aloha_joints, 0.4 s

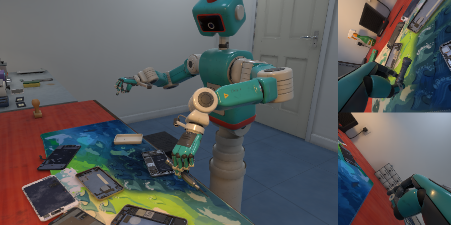R joints 13 63 -3 132 14 -47 53, 409 -219 864, 67 3 -74, 74 4 67, 0, tips 14 29 53, 12 32 82, 4 29 49, -6 27 43, -15 25 40. L joints 107 60 -105 80 64 -58 49, 462 318 802, -3 8 -100, -94 -35 0, 3, tips 9 -23 83, 11 -43 83, 4 -29 44, -6 -26 38, -14 -27 34. Torso joints 208. Camera 745 728 1108, -49 -81 -31, -85 52 -1
[1.869, 1.048, -1.837, 1.392, 1.120, -1.017, 0.851, 0.05, 0.009, -0.023, 0.083, 0.011, -0.043, 0.083, 0.004, -0.029, 0.044, -0.006, -0.026, 0.038, -0.014, -0.027, 0.034, 0.226, 1.106, -0.057, 2.306, 0.253, -0.817, 0.924, 0.00, 0.014, 0.029, 0.053, 0.012, 0.032, 0.082, 0.004, 0.029, 0.049, -0.006, 0.027, 0.043, -0.015, 0.025, 0.040, 0.208]

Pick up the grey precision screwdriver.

[1.808, 1.232, -1.687, 1.429, 1.504, -0.815, 0.677, 0.00, 0.011, -0.034, 0.079, 0.012, -0.031, 0.080, 0.004, -0.029, 0.043, -0.006, -0.027, 0.038, -0.013, -0.027, 0.034, 0.228, 1.105, -0.059, 2.304, 0.253, -0.817, 0.923, 0.00, 0.014, 0.029, 0.053, 0.012, 0.031, 0.082, 0.004, 0.029, 0.049, -0.006, 0.027, 0.043, -0.014, 0.026, 0.040, 0.208]
